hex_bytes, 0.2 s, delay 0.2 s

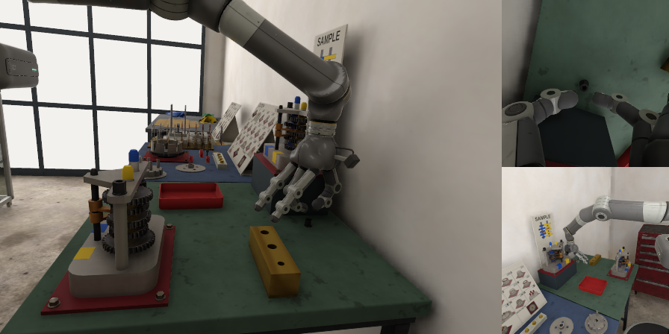R 158 257 650, -1 100 -1, -85 -2 -53, 20, tips 0 -23 158, 30 124 157, 0 21 160, -30 125 157. Base. Camera 300, 2 25 97, 100 -8 0

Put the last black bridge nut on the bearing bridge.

8017F8827800800800DDC800800800800800800800800800800800800800800800
